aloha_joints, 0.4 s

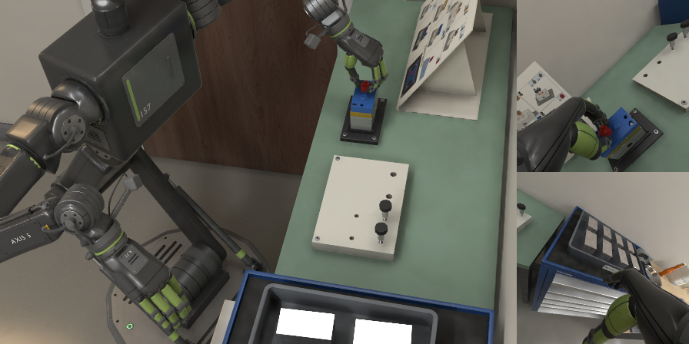R joints 13 83 10 125 76 -82 34, 400 -374 204, 0 0 -100, 100 0 0, 96, tips 15 -12 123, 21 106 124, 4 106 125, -13 107 122, -28 104 102. L joints 111 93 -113 133 56 -65 58, 392 363 110, 3 -1 -100, -99 -17 -2, 14, tips 15 -33 124, 24 -63 124, 6 -63 125, -10 -43 56, -22 -42 51. Torso joints 418. Base. Camera 1031 -796 1302, -44 51 -74, 82 57 -10
[1.932, 1.621, -1.980, 2.321, 0.981, -1.131, 1.011, 0.15, 0.015, -0.033, 0.124, 0.024, -0.063, 0.124, 0.006, -0.063, 0.125, -0.010, -0.043, 0.056, -0.022, -0.042, 0.051, 0.220, 1.447, 0.168, 2.181, 1.329, -1.425, 0.591, 1.00, 0.015, -0.012, 0.123, 0.021, 0.106, 0.124, 0.004, 0.106, 0.125, -0.013, 0.107, 0.122, -0.028, 0.104, 0.102, 0.418, 0.000, 0.000, 0.000]

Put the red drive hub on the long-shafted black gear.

[1.932, 1.623, -1.979, 2.320, 0.986, -1.132, 1.005, 0.24, 0.015, -0.028, 0.123, 0.023, -0.066, 0.125, 0.006, -0.067, 0.125, -0.010, -0.042, 0.058, -0.021, -0.041, 0.051, 0.220, 1.447, 0.169, 2.181, 1.329, -1.426, 0.591, 1.00, 0.015, -0.012, 0.123, 0.021, 0.106, 0.124, 0.004, 0.106, 0.125, -0.013, 0.107, 0.122, -0.028, 0.104, 0.102, 0.418, 0.000, 0.000, 0.000]
